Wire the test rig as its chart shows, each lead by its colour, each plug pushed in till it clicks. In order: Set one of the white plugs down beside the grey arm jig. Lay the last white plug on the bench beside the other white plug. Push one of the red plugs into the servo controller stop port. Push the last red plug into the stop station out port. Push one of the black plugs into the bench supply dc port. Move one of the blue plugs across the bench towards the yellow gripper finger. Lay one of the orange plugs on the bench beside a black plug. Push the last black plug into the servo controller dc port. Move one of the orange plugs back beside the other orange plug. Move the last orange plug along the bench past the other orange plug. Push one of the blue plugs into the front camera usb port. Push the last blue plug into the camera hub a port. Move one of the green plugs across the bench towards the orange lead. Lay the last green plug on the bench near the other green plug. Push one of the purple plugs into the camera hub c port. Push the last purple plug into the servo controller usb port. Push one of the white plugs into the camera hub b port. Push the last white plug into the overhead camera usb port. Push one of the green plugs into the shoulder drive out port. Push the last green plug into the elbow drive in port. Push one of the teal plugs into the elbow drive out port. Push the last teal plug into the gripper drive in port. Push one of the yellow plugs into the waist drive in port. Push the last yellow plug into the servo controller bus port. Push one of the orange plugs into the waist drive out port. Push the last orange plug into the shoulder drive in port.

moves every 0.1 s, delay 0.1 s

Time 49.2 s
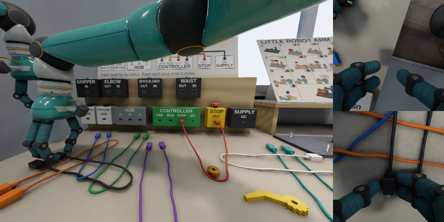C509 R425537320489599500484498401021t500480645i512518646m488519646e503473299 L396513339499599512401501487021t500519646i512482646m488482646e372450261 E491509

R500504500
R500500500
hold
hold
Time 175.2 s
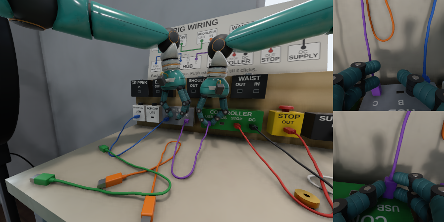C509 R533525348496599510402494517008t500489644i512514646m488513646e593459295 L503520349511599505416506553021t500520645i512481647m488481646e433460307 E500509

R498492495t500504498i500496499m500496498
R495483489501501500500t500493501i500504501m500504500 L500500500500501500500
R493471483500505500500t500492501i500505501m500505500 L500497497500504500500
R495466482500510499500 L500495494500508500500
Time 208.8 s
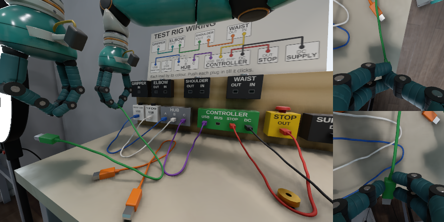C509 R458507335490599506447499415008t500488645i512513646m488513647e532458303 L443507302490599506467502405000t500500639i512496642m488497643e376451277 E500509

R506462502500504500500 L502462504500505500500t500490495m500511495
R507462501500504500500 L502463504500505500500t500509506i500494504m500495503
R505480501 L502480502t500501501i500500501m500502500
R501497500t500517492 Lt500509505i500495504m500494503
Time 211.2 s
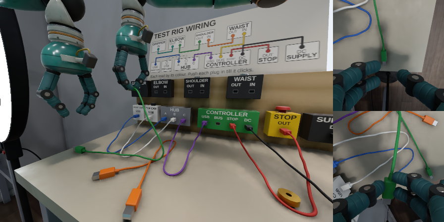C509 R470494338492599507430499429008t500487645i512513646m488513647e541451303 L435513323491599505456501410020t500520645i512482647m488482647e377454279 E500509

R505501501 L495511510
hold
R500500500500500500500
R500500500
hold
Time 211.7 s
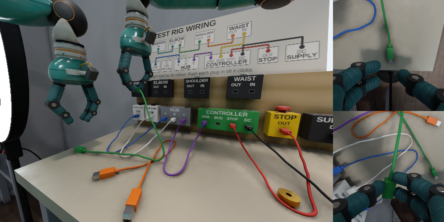C509 R472495338493599508427500431008t500487645i512513646m488513647e543452304 L433517327491599507455502411021t500520645i512482647m488482647e377457280 E500509

hold
L501499500
hold
L501500501
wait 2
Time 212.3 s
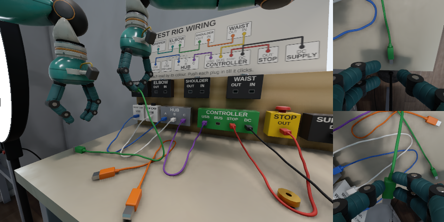C509 R472495338493599508427500431008t500487645i512513646m488513647e543452304 L434517327491599507455502411021t500520645i512482647m488482647e377457281 E500509

hold
L499507498504500498500t500497499i500502499m500502499
L498515496508500497500t500488496i500509497m500509497e488501487
L497521494511500496500t500497499i500502499m500503499e485502483
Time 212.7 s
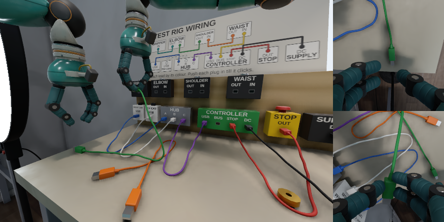C509 R472495338493599508427500431008t500487645i512513646m488513647e543452304 L433519327493599511455506411018t500518645i512483646m488483646e376457279 E500509

L497524494513500495500t500489496i500509497m500509497
L497526493514500495500t500503503i500499502m500499502
L497525493513500495500t500496499i500503500m500503500
L498523494510500496500t500505503i500496502m500496502
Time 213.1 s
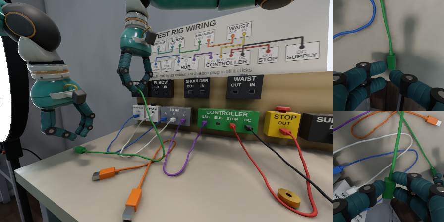C509 R472495338493599508427500431008t500487645i512513646m488513647e543452304 L432529325498596527456524413004t500510643i512489644m488489645e370460271 E500509

L499520496508501497500t500504501i500498501
L499515499
L500510501
R500500500 L501507503
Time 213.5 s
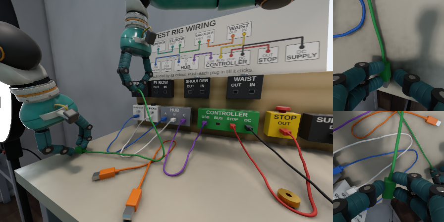C509 R472495338493599508427500431008t500487645i512513646m488513647e543452304 L432537323503592539457536418012t500515645i512487646m488486646e366463267 E500509

L501506505498499501500
L501506506497499501500i500497502
L500506505496500501500i500495504
L500506504495500502500i500492505
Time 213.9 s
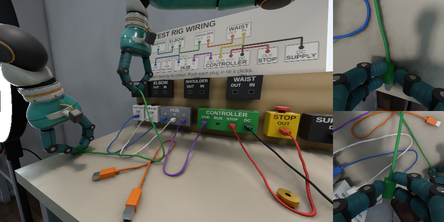C509 R472495338493599508427500431008t500487645i512513646m488513647e543452304 L433537325503593538457535417011t500516645i512490643m488486646e367464269 E500509

L500507503i500494504
L501502503497500502500i500499500
L500501502497500501500t500501501i500502499
L500501502497500501500
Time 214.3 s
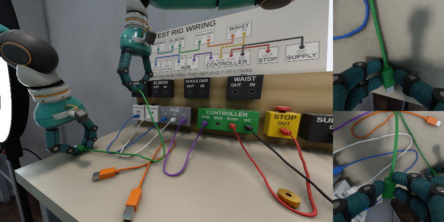C509 R472495338493599508427500431008t500487645i512513646m488513647e543452304 L433538326501594533456530415014t500515645i512483648m488485646e369465272 E500509

L500501503497500501500i500502499
L501501503497500501500t500501501m500501500
L501501502497500501500
L501502502497500501500t500501501
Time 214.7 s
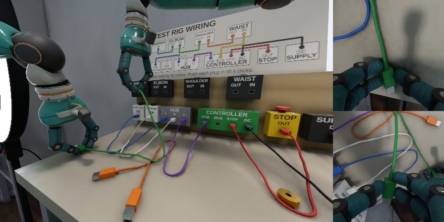C509 R472495338493599508427500431008t500487645i512513646m488513647e543452304 L433539326500596529456526414013t500515645i512484647m488485646e370465273 E500509

L500502502497500501500
L500502502497500501500
L500502502497500501500
L501502502497500501500
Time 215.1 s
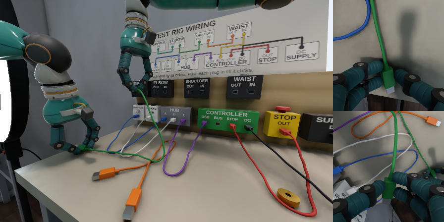C509 R472495338493599508427500431008t500487645i512513646m488513647e543452304 L433539327498597524455521413014t500516646i512485647m488485647e371465275 E500509

L501502502497500501500
L500502503497500501500
L500502503497500501500
L500502502497500501500
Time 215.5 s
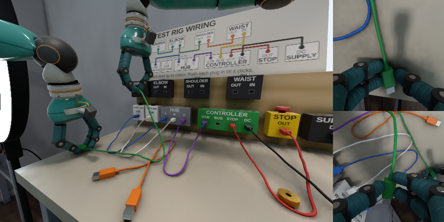C509 R472495338493599508427500431008t500487645i512513646m488513647e543452304 L434539328497598520455516412014t500516646i512485647m488485647e373465277 E500509

L501502502497500501500
L501502502498500501500
L500502502498500501500
L500502501497500501500t500499500
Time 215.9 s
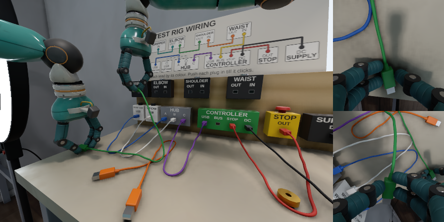C509 R472495338493599508427500431008t500487645i512513646m488513647e543452304 L434539328495599516455512412014t500516646i512485647m488485647e375466279 E500509

L500502502497500501500
L501502502497501501500e506498506
L501502502497501501500
L501502502497500501500
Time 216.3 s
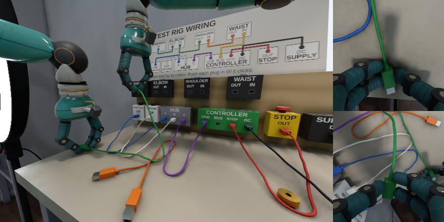C509 R472495338493599508427500431008t500487645i512513646m488513647e543452304 L434539328494599512454507411014t500516646i512485647m488485647e376465281 E500509

L500502502497500501500
L501502504498500501500t500499499
L502502505498500501500t500498499
hold
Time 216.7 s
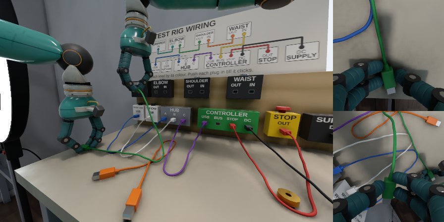C509 R472495338493599508427500431008t500487645i512513646m488513647e543452304 L434539329492599508454503411014t500516646i512485647m488486647e378466283 E500509

hold
L500501501
hold
L500500500
Li500499501
hold
Lt500499500
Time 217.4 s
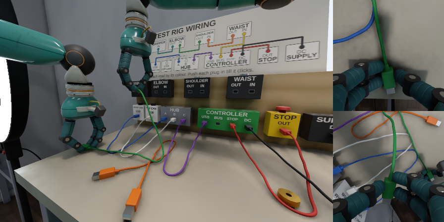C509 R472495338493599508427500431008t500487645i512513646m488513647e543452304 L434539330492599507454502411013t500516645i512486646m488486647e379466284 E500509

hold
hold
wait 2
Li500498501m500499500
Lt500501500i500496501m500498500
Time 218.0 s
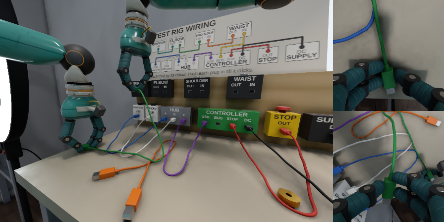C509 R472495338493599508427500431008t500487645i512513646m488513647e543452304 L434539330492599507454502411013t500516645i512486647m488485647e379466284 E500509

Lt500502500
hold
Li500496500
L500501501500499500500
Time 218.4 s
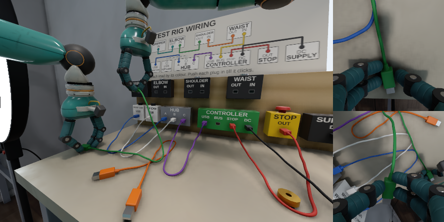C509 R472495338493599508427500431008t500487645i512513646m488513647e543452304 L434539330492599507454502411015t500517646i512484647m488484647e379466284 E500509

L500502501500498500500
L500502501500498500500
L499502501500498500500
L499502501500498500500
